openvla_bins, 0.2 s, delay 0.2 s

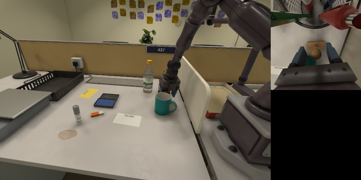R 183 22 735, -3 79 61, 100 -3 9, 60. Camera 415, 1 -89 -46

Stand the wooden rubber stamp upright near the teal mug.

127 125 125 128 128 128 61
